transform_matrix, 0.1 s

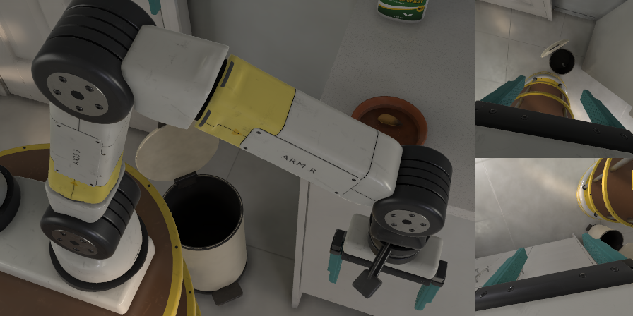R 101 -598 1103, 0 0 -100, 0 100 0, 110. L 513 -10 1105, 0 0 -100, 0 -100 0, 110. Camera -260 -567 1936, 50 23 -84, 35 -94 -5
right matrix: -1.000 0.000 -0.001 0.101 0.000 1.000 0.001 -0.598 0.001 0.001 -1.000 1.103; gripper: 0.110
left matrix: 1.000 0.000 -0.001 0.513 0.000 -1.000 0.001 -0.010 -0.001 -0.001 -1.000 1.105; gripper: 0.110

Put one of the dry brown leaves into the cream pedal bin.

right gripper: 0.070
